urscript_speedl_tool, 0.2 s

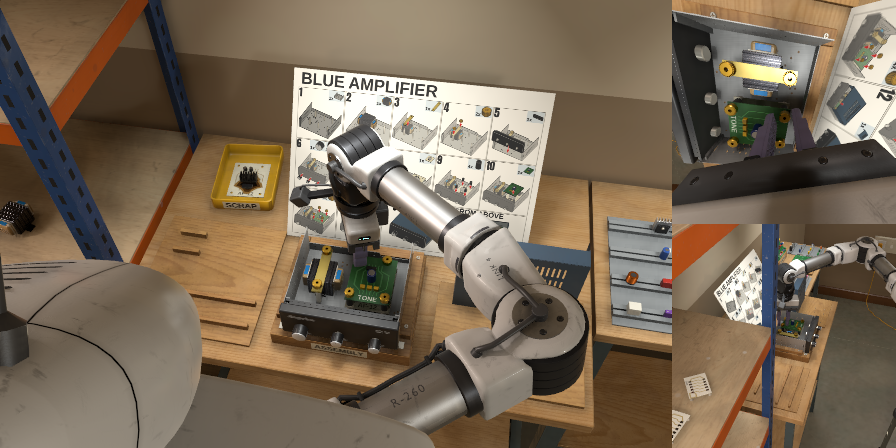R -2 873 657, -1 100 1, -16 -1 99, 23. Base. Camera 961, -3 77 63, 100 4 0

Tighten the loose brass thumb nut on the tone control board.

speedl(in_tool([0.000, 0.000, 0.000, 0.03, -0.01, -2.24]), a=5)
rq_move(202)
set_base([0.000, 0.000, 0.00])
